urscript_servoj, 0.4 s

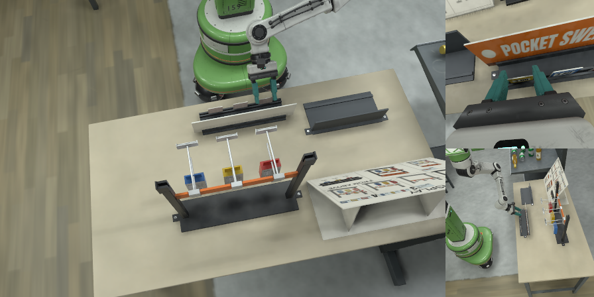R joints -65 59 142 125 16 -75 83, 657 -35 809, 74 -1 -67, -1 -100 0, 51. Torso joints 538. Base. Camera 1240 -252 1842, -38 3 -92, 19 98 -5
servoj([-1.1267, 1.0331, 2.4763, 2.1814, 0.2859, -1.3091, 1.4542])
rq_move(115)
set_torso([0.538])
set_base([0.000, 0.000, 0.0000])

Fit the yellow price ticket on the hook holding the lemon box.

servoj([-1.1269, 1.0700, 2.4468, 2.2546, 0.2446, -1.3495, 1.4759])
rq_move(124)
set_base([0.000, 0.000, -0.0001])
